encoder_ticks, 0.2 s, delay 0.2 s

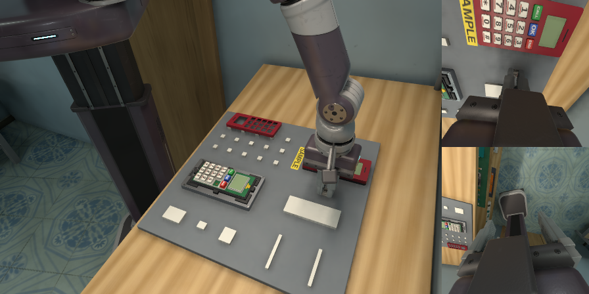R joints -21 14 33 114 0 20 21, 341 -77 287, 0 0 -100, 0 -100 0, 94. L joints 61 79 18 59 0 24 90, 276 584 31, 0 0 -100, 49 87 0, 10. Torso joints 943. Base. Camera 716 427 572, -74 -9 -67, -1 99 -12
1804,2206,2422,3340,2049,2272,2292,94,2745,2951,2257,2716,2043,2316,3071,10,943,0,0,2048

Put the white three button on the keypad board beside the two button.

1804,2206,2422,3341,2049,2272,2291,94,2746,2921,2266,2741,2043,2311,3067,8,943,0,0,2048
